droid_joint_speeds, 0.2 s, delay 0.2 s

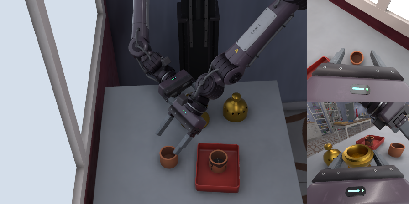R joints -26 -6 5 82 -45 13 154, 392 -37 926, 77 62 -17, 62 -78 0, 89. L joints 70 8 -124 66 0 -9 -88, 563 -120 954, 43 -61 -66, -82 -57 0, 80. Torso joints 945. Camera 1510 -74 2175, -67 -6 -74, -1 100 -7

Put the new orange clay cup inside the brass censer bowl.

[0.00, 0.00, 0.00, 0.00, 0.00, 0.00, 0.00, 0.28, 0.00, 0.00, 0.00, 0.00, 0.00, 0.00, 0.00, 0.27, 0.000]
